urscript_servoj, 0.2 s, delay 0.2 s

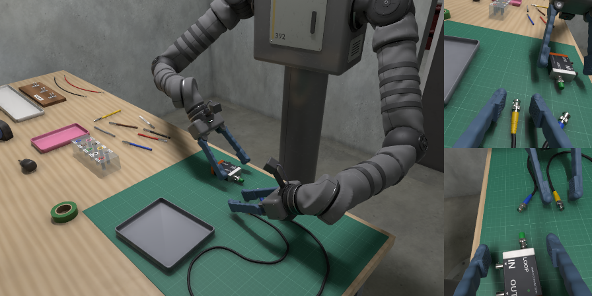R joints 40 37 -60 112 -125 70 -50, 440 11 843, 3 70 -71, 100 -5 0, 85. L joints 28 25 -21 78 -120 103 -111, 538 108 832, -6 -88 -48, -100 7 0, 36. Camera 1100 510 1398, -67 -54 -51, -62 79 -3
servoj([0.6896, 0.6462, -1.0394, 1.9497, -2.1902, 1.2198, -0.8728]) # right
rq_move(80) # right
servoj([0.4927, 0.4418, -0.3706, 1.3571, -2.0899, 1.7947, -1.9383]) # left
rq_move(181) # left

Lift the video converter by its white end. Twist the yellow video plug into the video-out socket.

servoj([0.6752, 0.6335, -1.0502, 1.9299, -2.2008, 1.2006, -0.8793]) # right
servoj([0.4853, 0.4306, -0.3776, 1.3378, -2.0916, 1.7751, -1.9514]) # left
